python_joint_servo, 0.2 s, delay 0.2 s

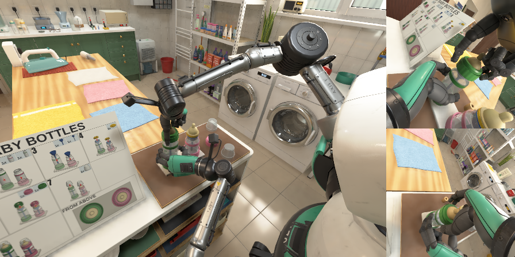R joints 138 19 -124 97 93 -87 120, 535 -99 1031, 1 1 -100, 62 -79 0, 68, tips 15 5 124, 24 88 125, 7 88 125, -10 40 66, -21 39 60. L joints 42 1 -67 102 -40 -93 147, 529 -100 956, 83 -45 -34, -48 -88 0, 52, tips 16 -14 125, 24 -80 125, 7 -81 125, -10 -43 56, -22 -42 51. Torso joints 230. Base. Camera 198 234 1420, 46 -64 -61, -78 -62 6
right.servo_j([2.407, 0.324, -2.159, 1.691, 1.624, -1.516, 2.086])
right.gripper.move(0.068)
right.move_thumb(0.015, 0.005, 0.124)
right.move_index(0.024, 0.088, 0.125)
right.move_middle(0.007, 0.088, 0.125)
right.move_ring(-0.010, 0.040, 0.066)
right.move_little(-0.021, 0.039, 0.060)
left.servo_j([0.740, 0.023, -1.172, 1.773, -0.696, -1.623, 2.558])
left.gripper.move(0.052)
left.move_thumb(0.016, -0.014, 0.125)
left.move_index(0.024, -0.080, 0.125)
left.move_middle(0.007, -0.081, 0.125)
left.move_ring(-0.010, -0.043, 0.056)
left.move_little(-0.022, -0.042, 0.051)
torso.move(0.230)
base.move(0.000, 0.000, 0.000)

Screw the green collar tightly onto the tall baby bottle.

right.servo_j([2.436, 0.635, -2.154, 1.934, 1.411, -1.077, 1.384])
right.move_thumb(0.015, 0.006, 0.124)
left.gripper.move(0.037)
left.move_thumb(0.018, -0.037, 0.120)
left.move_index(0.023, -0.067, 0.123)
left.move_middle(0.006, -0.069, 0.122)
left.move_ring(-0.011, -0.042, 0.056)
left.move_little(-0.021, -0.042, 0.052)
